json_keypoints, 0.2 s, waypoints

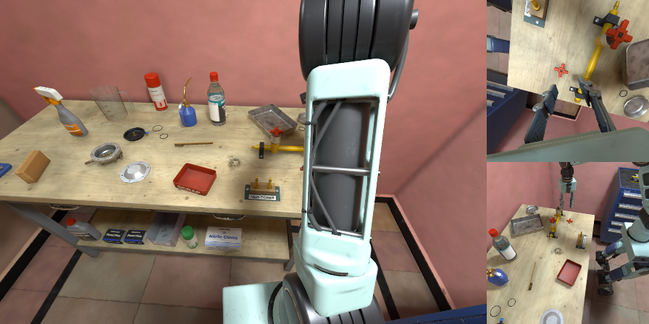R 508 -175 142, 0 -1 -100, 92 40 0, 52. Camera -1 128 591, 68 -6 -73, -9 -100 0
{"arm": {"points": [507.6, -174.5, 262.2, 475.0, -189.5, 142.2, 540.8, -160.9, 142.2]}}

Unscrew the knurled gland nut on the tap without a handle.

{"arm": {"points": [543.9, -184.9, 277.2, 508.4, -183.7, 157.1, 580.1, -185.5, 157.3]}}
